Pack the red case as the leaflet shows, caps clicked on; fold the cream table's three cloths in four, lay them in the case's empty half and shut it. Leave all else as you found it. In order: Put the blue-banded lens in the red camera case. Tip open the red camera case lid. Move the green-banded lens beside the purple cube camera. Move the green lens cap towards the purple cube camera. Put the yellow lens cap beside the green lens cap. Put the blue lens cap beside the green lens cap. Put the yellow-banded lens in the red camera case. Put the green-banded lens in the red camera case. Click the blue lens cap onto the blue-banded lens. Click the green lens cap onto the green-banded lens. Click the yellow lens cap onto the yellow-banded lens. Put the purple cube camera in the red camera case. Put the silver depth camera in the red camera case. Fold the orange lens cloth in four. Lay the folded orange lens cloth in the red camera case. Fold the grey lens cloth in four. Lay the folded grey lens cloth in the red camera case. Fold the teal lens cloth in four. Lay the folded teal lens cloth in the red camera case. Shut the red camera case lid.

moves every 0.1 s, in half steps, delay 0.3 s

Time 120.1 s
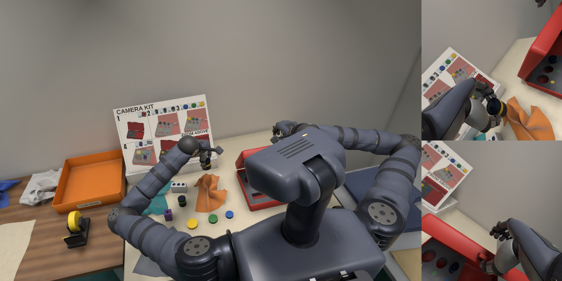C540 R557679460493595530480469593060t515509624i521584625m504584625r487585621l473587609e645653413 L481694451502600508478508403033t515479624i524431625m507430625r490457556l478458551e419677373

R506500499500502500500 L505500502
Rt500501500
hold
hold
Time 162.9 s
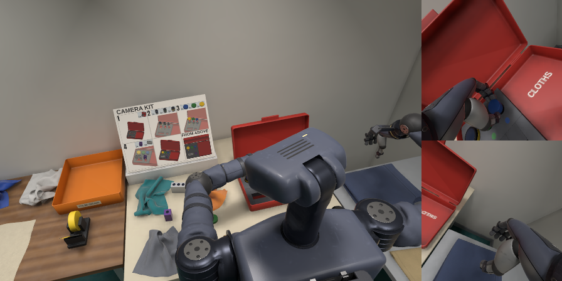C540 R646686450500600500496500600059t515510624i521584625m504584625r487585622l473586609e676654353 L552727465500600501495501400026t515474624i523433625m506434625r490457556l478458551e477678405

hold
hold
hold
Lt500481495i499508498m500509497
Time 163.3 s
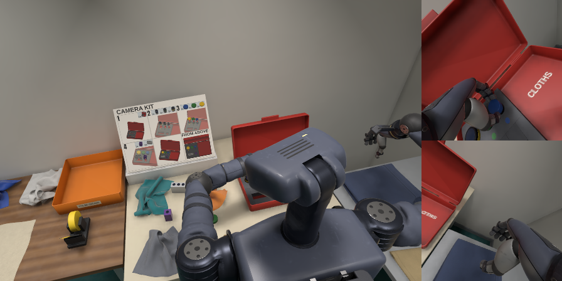C540 R646686450500600500496500600059t515510624i521584625m504584625r487585622l473586609e676654353 L552727465500600500495500400026t515474624i523433625m506434625r490457556l478458551e477678405

L499506498t502472490i499513496m500514494
L497510499t502471490i499514496
L498512501t502470489m500515494
L500514500
hold
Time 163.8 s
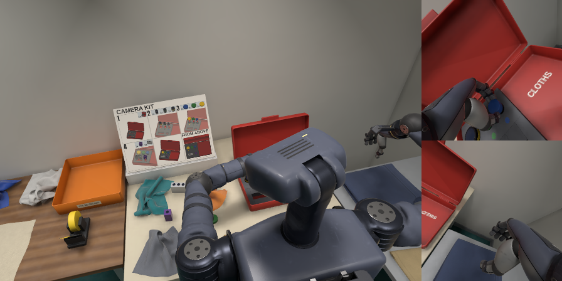C540 R646686450500600500496500600059t515510624i521584625m504584625r487585622l473586609e676654353 L552727465500600501495501400025t515474624i524433624m506434625r490457556l478458551e477679405

L498514501
L500514500
L500516500t504470489
hold
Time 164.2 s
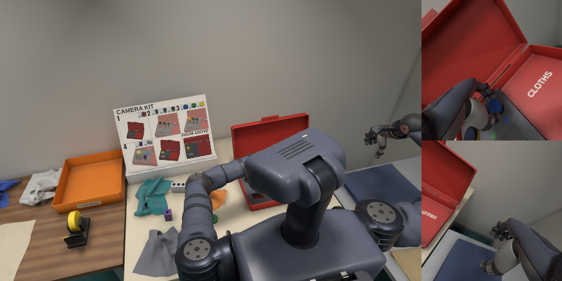C540 R646686450500600500496500600059t515510624i521584625m504584625r487585622l473586609e676654353 L552728465500600501495501400025t514474624i524434624m507434625r490457556l478458551e477679404

hold
L500518500
hold
hold
Lt505470489i497513496
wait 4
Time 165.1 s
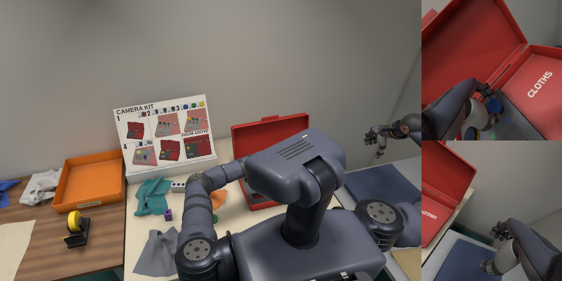C540 R646686450500600500496500600059t515510624i521584625m504584625r487585622l473586609e676654353 L552728465500600501495501400025t514474624i524434624m507434625r490457556l478458551e477679404

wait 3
L497516499
L497514499t506470489
L500510500
L500508500
hold
hold
L500504500
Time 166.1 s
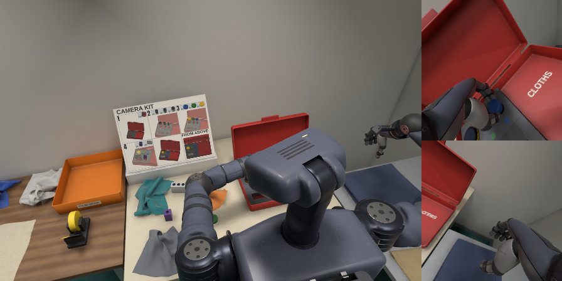C540 R646686450500600500496500600059t515510624i521584625m504584625r487585622l473586609e676654353 L552727465500600501495501400025t515474624i523434624m507434625r490457556l478458551e477679405

L500498500
L500494500
L500492500
L500492500500498500500
hold
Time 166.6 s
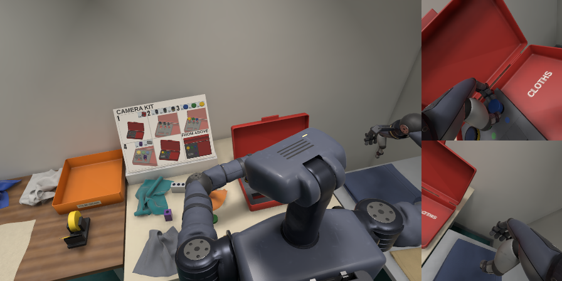C540 R646686450500600500496500600059t515510624i521584625m504584625r487585622l473586609e676654353 L552727465500600500495500400025t517474624i523433625m507434625r490457556l478458551e477679405

hold
Lt501470489i498515496
hold
L499502498
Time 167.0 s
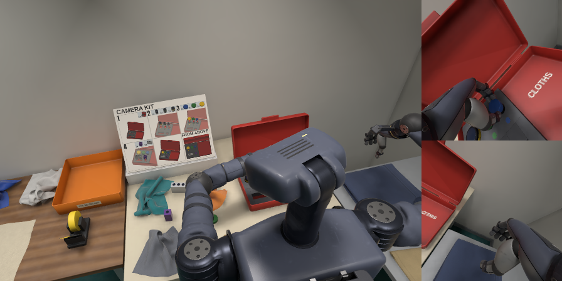C540 R646686450500600500496500600059t515510624i521584625m504584625r487585622l473586609e676654353 L552726465500600500495500400025t518474624i523433625m507434625r490457556l478458551e477678405

L499504498
hold
hold
hold
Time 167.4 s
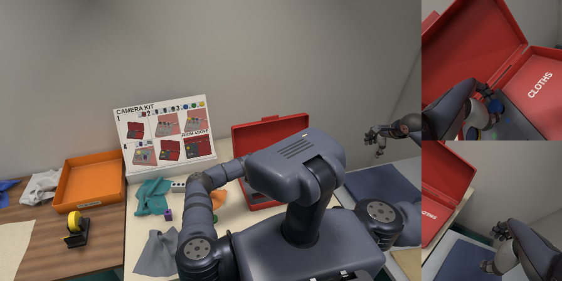C540 R646686451500600500496500600059t515510624i521584625m504584625r487585622l473586609e676654353 L552727465500600500495500400025t517474624i523433625m507434625r490457556l478458551e477678405

Lt501484496i499508498m499507498
Lt501500500i500501500m500501500
Lt500502500i500499500m500499500
Lt500502500i500497500m501497500
L500500500t500503500i500496500m500496500
Lt499507500i500492500m500492500r500501502l500501501
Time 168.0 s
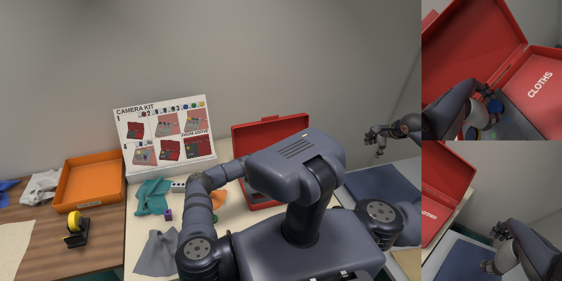C540 R646686451500600500496500600059t515510624i521584625m504584625r487585622l473586609e676654353 L552727465500600500495500400028t517476624i524433625m507434625r490457556l478458551e477679405

Lt499506500i500494500r500500504l500500503
Lt499503500r500501504l500501503
Lr500503504l501502506
Lt499500500r500503504
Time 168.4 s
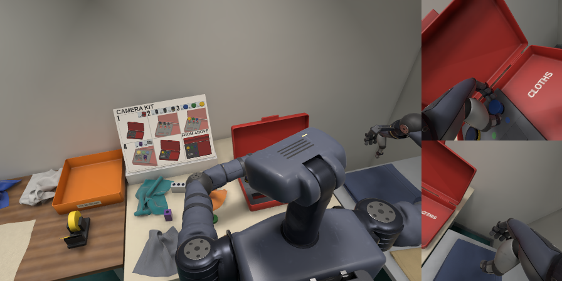C540 R646686450500600500496500600059t515510624i521584625m504584625r487585622l473586609e676654353 L552727465500600500495500400039t516481624i524426625m507427625r490457557l478459552e477678405

Lm499500500r500501504l500500503
Lr500499503l501500502
Lr500500502
Lr500500502l501500501
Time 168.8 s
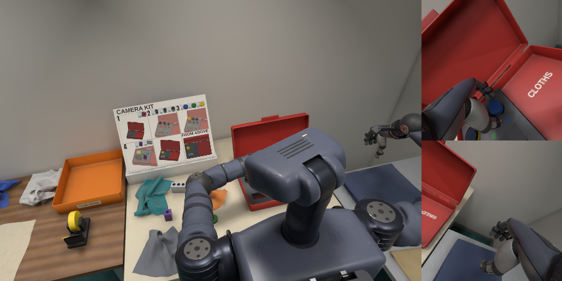C540 R646686451500600500496500600059t515510624i521584625m504584625r487585622l473586609e676654353 L552727465500600500495500400043t515483624i524424625m507424625r490460563l478461558e477679405

Ll500500501
L498488501t500501500i500499500m500499500
L498466501e497474506
L488450491500504500500t500502500i500498500m500498500e479464507
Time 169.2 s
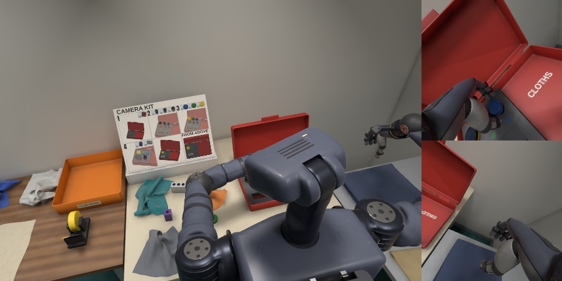C540 R646686451500600500496500600059t515510624i521584625m504584625r487585622l473586609e676654353 L552727465500600500495500400043t515483624i524424625m506424625r490460566l479461559e477679405

L469448476500508500500m500498500e451468501
L448462462499512498500i500498500m500498500e426482492
L433482452499516498500t500501500i500499500
L426498447498518501500t500501500i500499500m500499500
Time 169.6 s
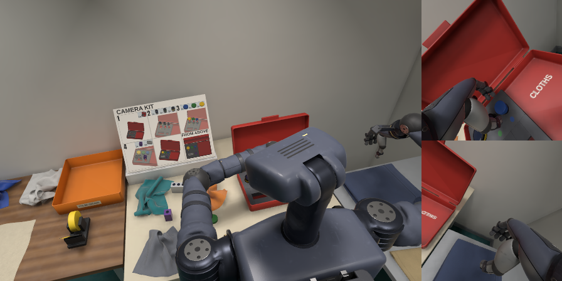C540 R647686451500600500496500600059t515510624i521584625m504584625r487585622l473586609e676654353 L550719463500600500493500400046t515484624i524423625m506423625r490460566l479461560e475674406

L425502445498520501500
L427502444498520501500t500501500i500499500m500499500
L427502444498518501500t500501500e409500453
L425502445500518500500t500502500i500499500m500499500e411492448
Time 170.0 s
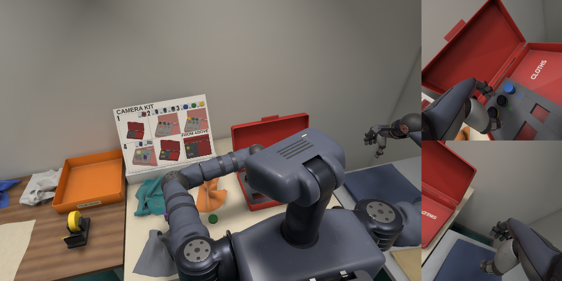C540 R646686451500600500496500600059t515510624i521584625m504584625r487585622l473586609e676655353 L534716452500600501480501402049t515485624i524421625m506421625r490460566l479461560e452673400

L425502445499520498500t500501500i500499500
L425502445497520499500t500501500i500499500m500499500
L425502445498518501500i500499500
L428502446498518501500t500501500i500499500m500499500
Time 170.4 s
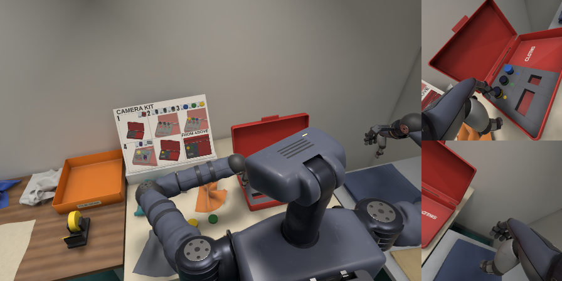C540 R646686451500600500496500600059t515510624i521584625m504584625r487585622l473586609e676654353 L520716441500600501468501405051t515486624i524420625m506420625r490460566l479461560e438673392

L428502446498518501500i500499500m500499500
L428508446500518500500t500501500i500499500m500499500
L429516445500518500500t500501500i500499500m500499500
L438532447497512499500
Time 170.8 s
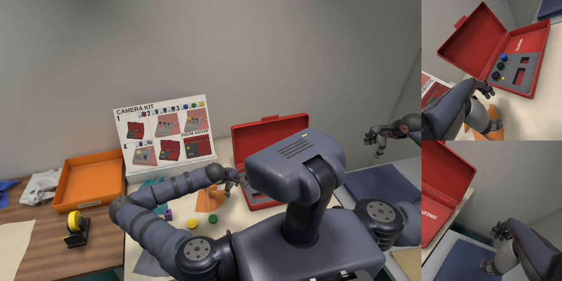C540 R646686451500600500496500600059t515510624i521584625m504584625r487585622l473586609e676654353 L502716428500600500454500411053t515487624i524419625m506419625r490460566l479461560e417671372

L449552452497506499500e469500426
L464558463e479504443
L475544475
L485526485
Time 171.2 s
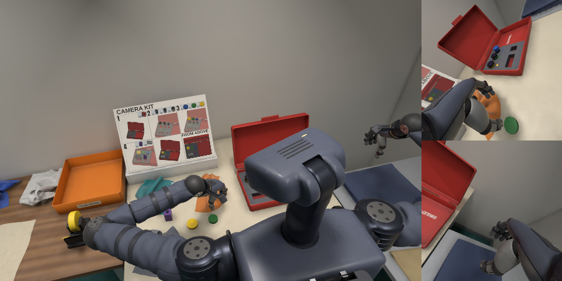C540 R646686450500600500496500600059t515510624i521584625m504584625r487585622l473586609e676654353 L489723416500600500446500416054t515488624i524419625m506418625r490460566l479461560e407670353

L494510494
hold
hold
hold
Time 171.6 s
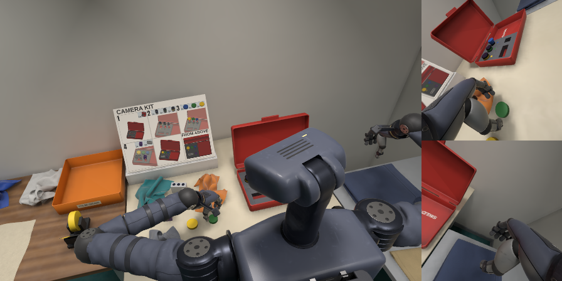C540 R646686450500600500496500600059t515510624i521584625m504584625r487585622l473586609e676655353 L485730413500600500445500416054t515488624i524419625m506418625r490460566l479461560e405671348

L500506500
L500514500
L500522500
L500526500i500501500m500501500
L500528500
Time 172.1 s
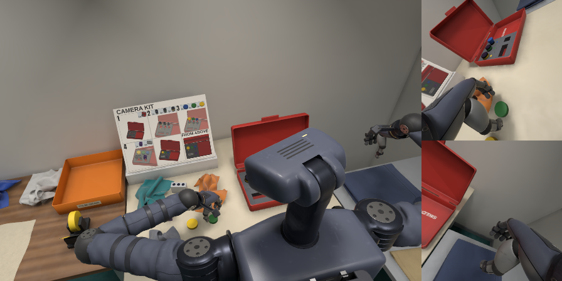C540 R646686450500600500496500600059t515510624i521584625m504584625r487585622l473586609e676655353 L485731413500600500445500416054t515488624i524419625m506418625r490460566l479461560e405672348

L500526500
L499520498t500499500
L499512498
hold
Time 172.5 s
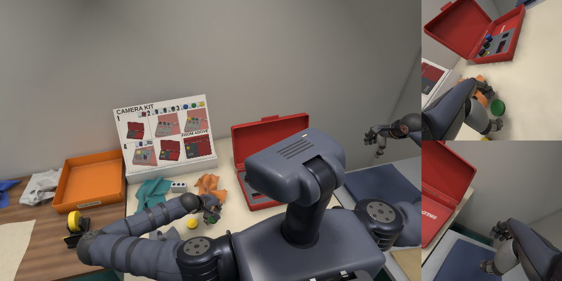C540 R646686451500600500496500600059t515510624i521584625m504584625r487585622l473586609e676655353 L485737413500600500445500416054t515488624i524419625m506419625r490460566l479461560e406674348

L500502500
hold
hold
Lt500496500i500504500m500504500
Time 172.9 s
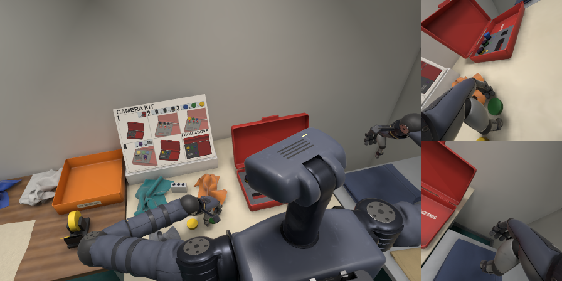C540 R646686450500600500496500600059t515510624i521584625m504584625r487585622l473586609e676655353 L485738413500600500445500416053t515487624i524419625m506419625r490460566l479461560e406675348

Lt500495500i500505500m500505500
Li500505500m500505500
Lt500496500i500505500m500505500
Lt500496500i500505500m500505500
Lt500496500i500505500m500505500
Lt500496500i500505500m500505500
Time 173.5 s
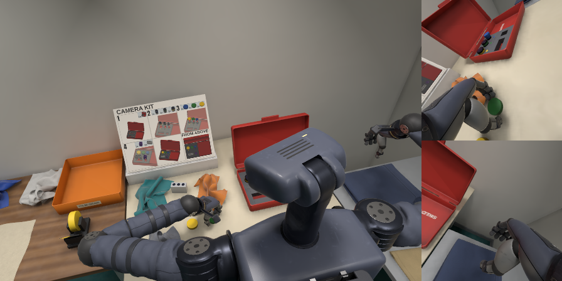C540 R646686450500600500496500600059t515510624i521584625m504584625r487585622l473586609e676655353 L485739413500600500445500416044t515483624i524424625m506424625r490460566l479461560e406675348

Lt500499500i500505500m500505500
Lt500497500i500501500m500501500
Lt501490498i499503499m500503498r500500498l500500498
Lt501482496i499505498m500505497r500500497l501500497
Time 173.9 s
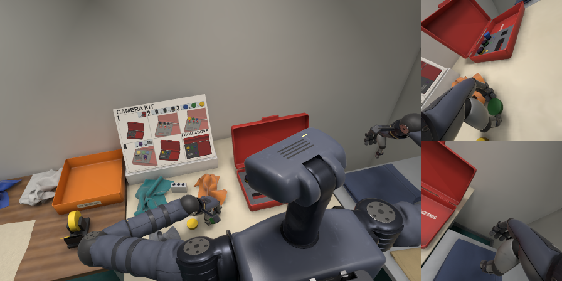C540 R646686450500600500496500600059t515510624i521584625m504584625r487585622l473586609e676655353 L485738413500600500445500416035t515480625i524430626m506430626r490460566l479461560e406675348

Lt501481496i499508498m500508497
Li499510498m500509498r500500497l501499497
Lr500500497
Lm500509497l500500498
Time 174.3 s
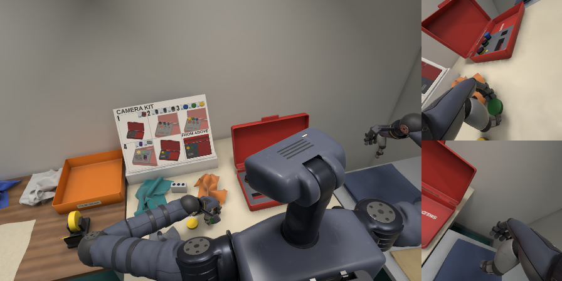C540 R646686450500600500496500600059t515510624i521584625m504584625r487585622l473586609e676655353 L485738413500600500445500416033t515478624i524430625m506430625r490460564l479461558e406675348

Lt502483496r500500497l500500498
hold
Lr500499497l500499498
hold
